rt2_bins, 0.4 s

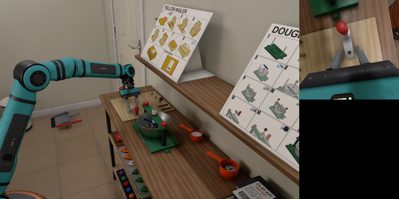R 795 350 25, 5 -43 -90, -99 -12 0, 43. Base. Camera 557 -900 722, 23 86 -45, 96 -27 -2

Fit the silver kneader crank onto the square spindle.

0 128 128 128 129 127 128 248 128 128 128
